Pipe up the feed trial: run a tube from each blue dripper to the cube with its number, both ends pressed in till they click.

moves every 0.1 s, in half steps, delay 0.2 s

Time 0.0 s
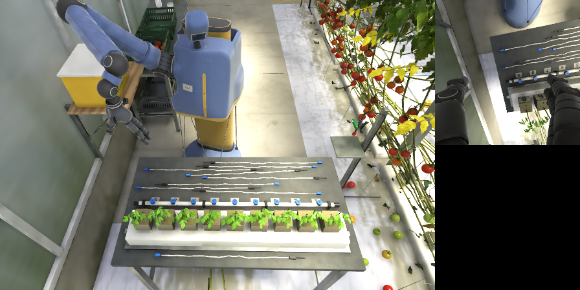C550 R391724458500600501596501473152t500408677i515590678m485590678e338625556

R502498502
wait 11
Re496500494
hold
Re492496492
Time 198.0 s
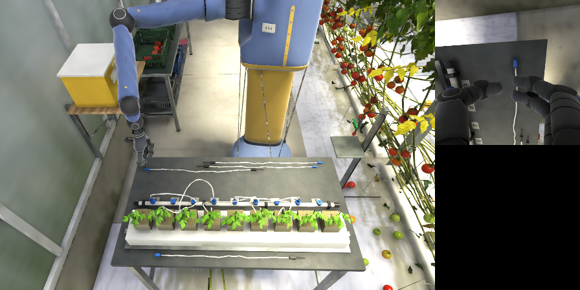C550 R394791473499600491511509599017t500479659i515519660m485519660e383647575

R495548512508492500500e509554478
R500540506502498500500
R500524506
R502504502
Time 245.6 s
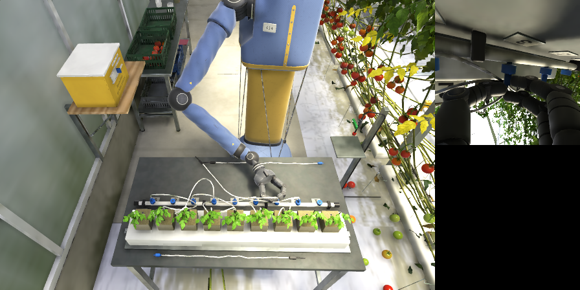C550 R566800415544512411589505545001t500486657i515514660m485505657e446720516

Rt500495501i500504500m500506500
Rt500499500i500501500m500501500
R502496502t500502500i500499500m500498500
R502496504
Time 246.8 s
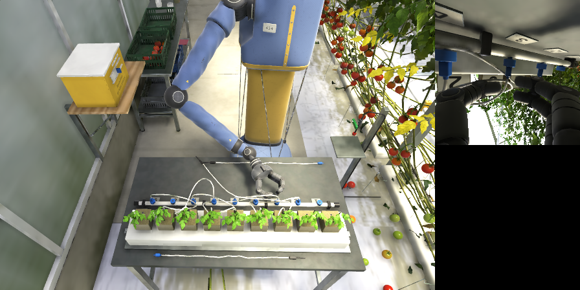C550 R562797422544513411589506545022t500477659i515522660m485522660e441718518

R451478554515496527500t500500499i500500501m500499500e422442536
R450478548516494531500t500506497i500495498m500495498e418436542
R448482545518492531500t500499500i500500501m500499500e426422530
R450484544520490531500t500505498i500495498m500496498e437410519
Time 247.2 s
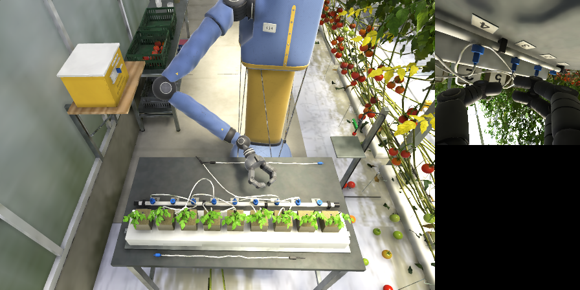C550 R552793433542527413587516547018t500479658i515520660m485520660e428709524

R448484539520490531500t500498502i500500501m500500501e443412521
R446488539520490531500t500499502m500501501e442432539
R444488539520488531500i500502501e446432539
R442488537521486529500e457418524
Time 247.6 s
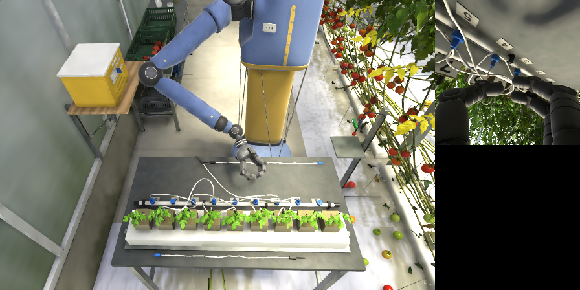C550 R540790443539548421578528556014t500481657i515517659m485517659e413692530

R442490535523486529500
R442492535525486529500
R442492535525486529500
R442492535523484527500e490424498
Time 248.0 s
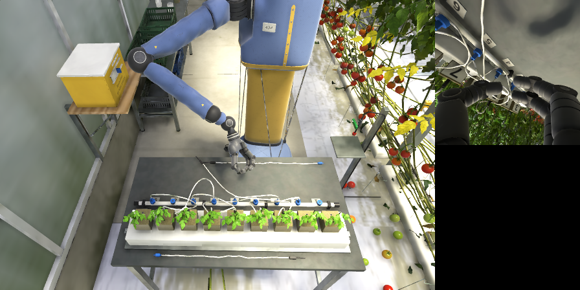C550 R526789452533567433565535568017t500480659i515519660m485519660e404676536

R442492535525482527500e494432496
R440494533525482527500e490458507
R440496533525484525500e494468506
R442496535527484523500
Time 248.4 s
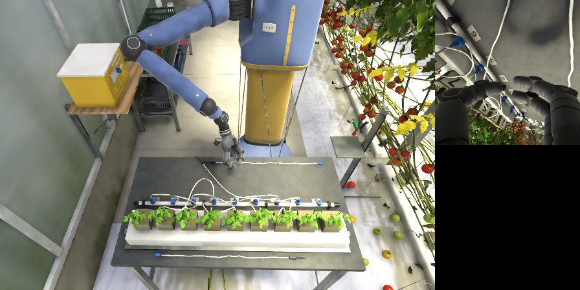C550 R513788460526582449548535581017t500480659i515519660m485519660e400661538

R442498535527482523500
R442500533527480523500
R444502533527480523500e515462475
R442504533527480521500e511476481
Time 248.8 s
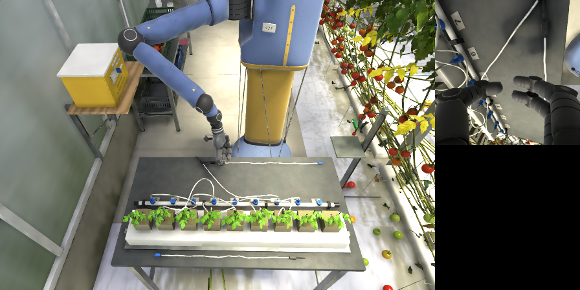C550 R499788468517593467531526591017t500480659i515519660m485519660e399654539

R442510533527480519500e506502490
R442520535527480517500e509508484
R448530531525482515500
R463542522519488511500
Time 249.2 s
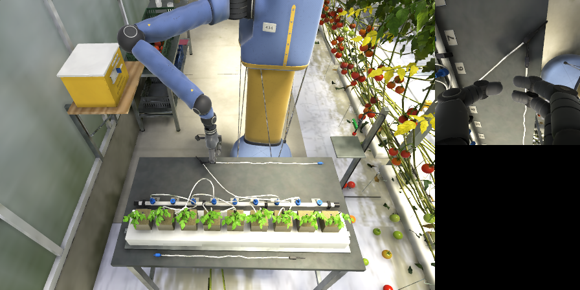C550 R486791476507599488512511599017t500480659i515519660m485519660e401649536

R479550513512492507500
R492548506
R498534502
R500516502500500502500
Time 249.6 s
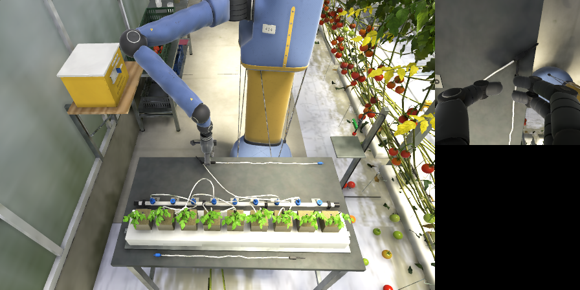C550 R478801480501600500503500600017t500480659i515519660m485519660e403652532

hold
hold
hold
hold
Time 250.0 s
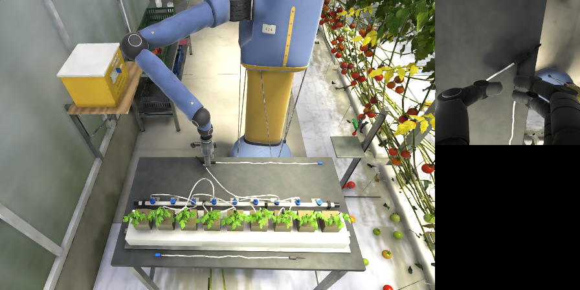C550 R478805480501600500503500600017t500480659i515519660m485519660e405655531

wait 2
R498496506500516500500e496496506
R492494508500532500500
R492494508500538500500
R492496508500538500500
R492494506500538500500
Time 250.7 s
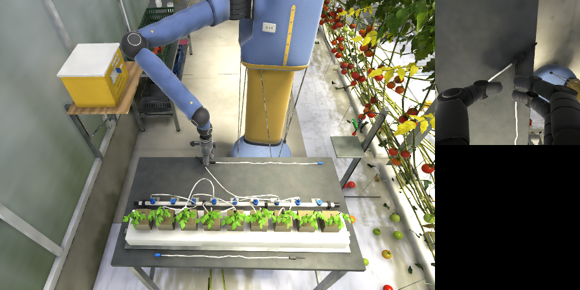C550 R477804481501600500515500599017t500480659i515519660m485519660e404654532

R492494506500536502500
R494494506500536502500
R494496506500538500500
R494496508500538500500e491504514
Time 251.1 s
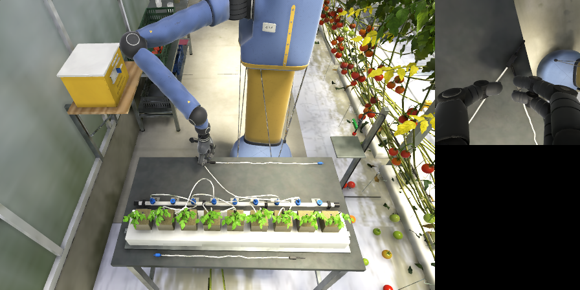C550 R474804482500600500543500590017t500480659i515519660m485519660e402656535

R492494506500536500500e491502514
R492494506500536500500e491502514
R492496508500534500500
R486502509500522500500
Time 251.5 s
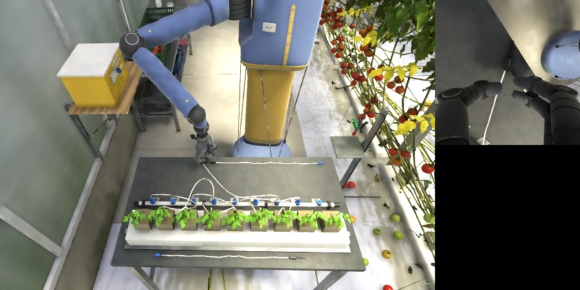C550 R472803483500600500567500574017t500480659i515519660m485519660e400657538

R479508513
R485506511500502502500
hold
hold
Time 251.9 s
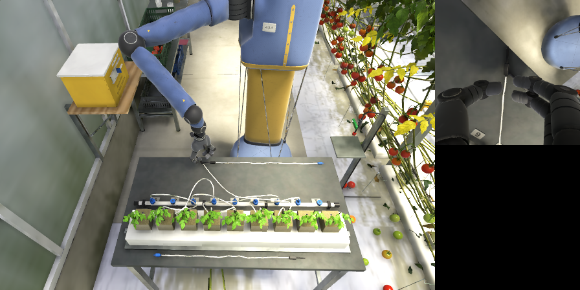C550 R469804485501600500579499561017t500480659i515519660m485519660e398658542

hold
hold
hold
hold
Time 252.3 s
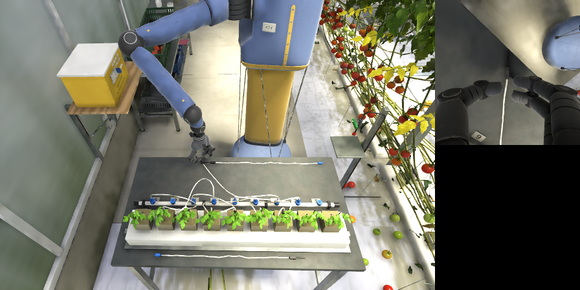C550 R468805485500600500579500561017t500480659i515519660m485519660e398658542

R502516498
R504536496
R504538498
R504528498498502500500
R502522500
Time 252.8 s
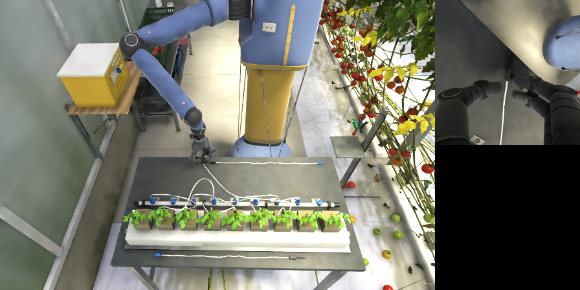C550 R468809485500600500579500561017t500480659i515519660m485519660e399661540

R502518500
R504516502
R500512500e504504494
R487506489
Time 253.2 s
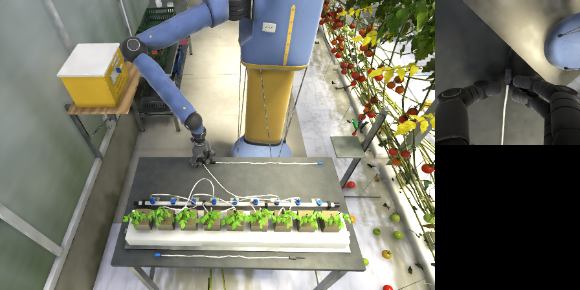C550 R468815484500600500580500560017t500480659i515519660m485519660e400665539

R475500479
R477502483
R485502489
R492500496
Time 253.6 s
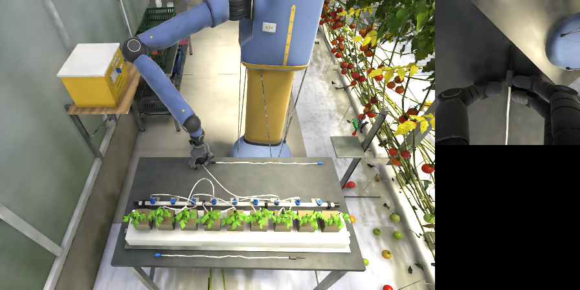C550 R465817482500600500580500561017t500480659i515519660m485519660e400665539

hold
hold
hold
hold
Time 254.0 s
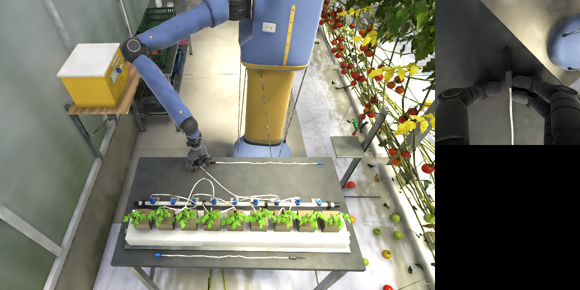C550 R463818480500600500580500561017t500480659i515519660m485519660e400665539

hold
R502502502
R500506504t500505500i500496500m500496500
Rt500506500i500495500m500495500
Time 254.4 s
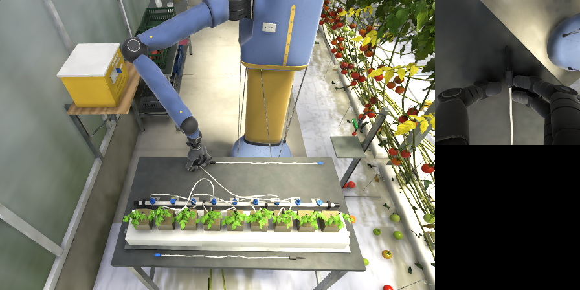C550 R463818480500600500580500560017t500480659i515519660m485519660e400665539

hold
Rt500503500i500496500m500496500
Rt500498500i500501500m500496500
Rm500495500
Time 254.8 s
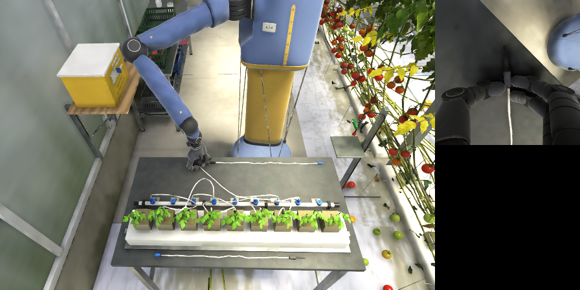C550 R463819480500600500580500561008t500484658i515515660m485515660e400665539

hold
R502502502500500500500i500501501m500496501
Rm500496501
Rm500496501
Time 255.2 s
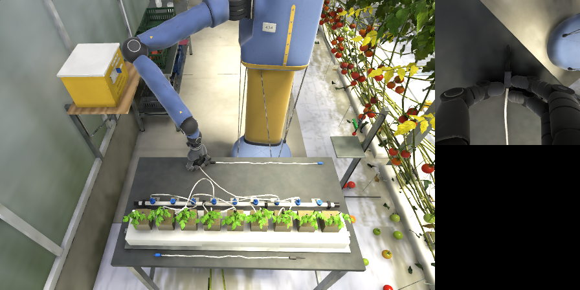C550 R463819480500600500580500561007t500483658i515515659m485511659e400665539

Rm500496501
Rm500496501
Rm500496501
Rt500503500i500499500m500499500
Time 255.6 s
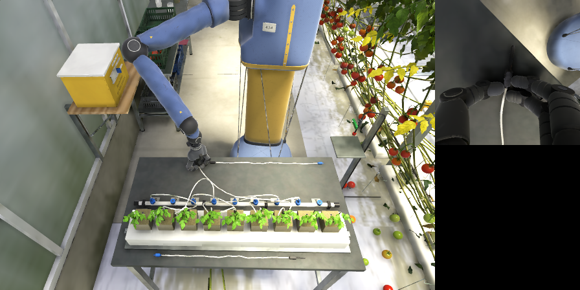C550 R463819480500600500579500561006t500483658i515515659m485507660e400665539

Rt500505498i500497499m500498498
Rt500507497i500495498m500497497
Rm500497498
hold
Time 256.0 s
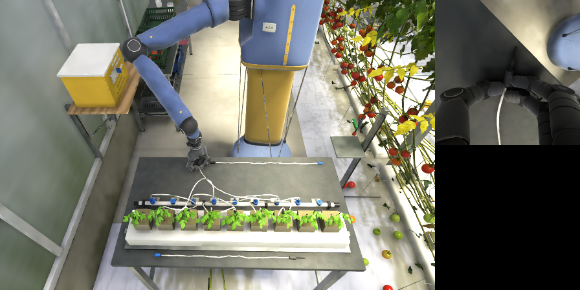C550 R463819480500600500579500561004t500483658i515515659m485505659e400665539

hold
R502486500
R508470500
R518456497t500504499i500496499
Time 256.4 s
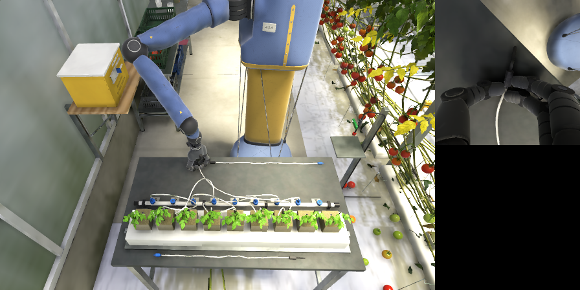C550 R463819480500600500580500561003t500485657i515515659m485505659e400665539

R530448495t500503500i500497500m500499500
R549442488498500500500t500502500e509474480
R567442485494502498500
R581444480490502498500t500503499m500498499
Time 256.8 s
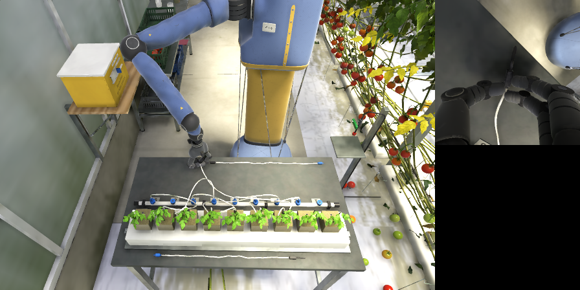C550 R466811479500600499580500561003t500485658i515515660m485505659e399662539

R589448478486502497500
R593452477482504495500e519492473
R595458477482506493500
R597460475480504493500
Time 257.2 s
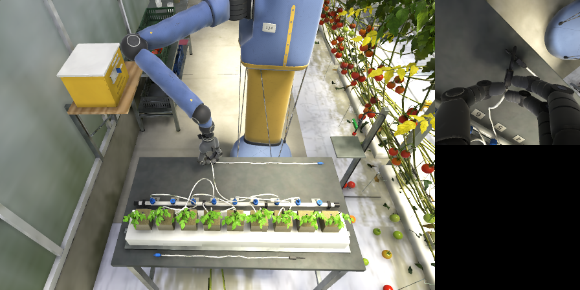C550 R483799475502600492580503559003t500485659i515516661m485505660e403658533

R599464475480504495500
R597468473480504495500i500496498e534506458
R598470471480504493500e536504458
R600470471480504493500
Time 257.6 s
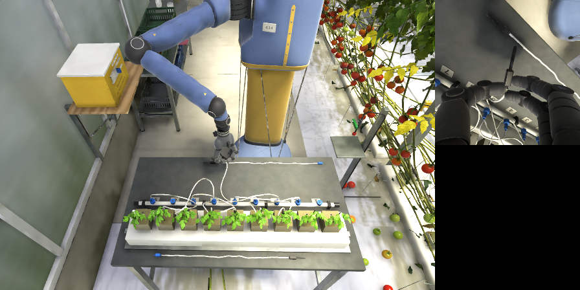C550 R505790469505597477583508555003t500485659i515516661m485505660e409658525

R600470471480504493500
R600472471480504491500e544520460
R598472469478504491500e550514458
R598472467478504493500t500504498m500497498
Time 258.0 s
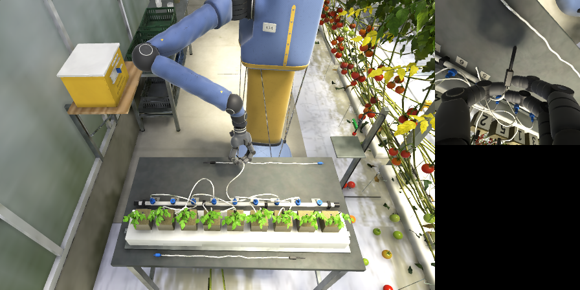C550 R526784461509593463585512551003t500485659i515515660m485505660e420660513

R598472465480504493500i500495498
R598472463480504493500i500496498e558522457
R596474463480504493500t500504498i500495498e558518457
R594472459480502491500t500505497m500496498e558516465
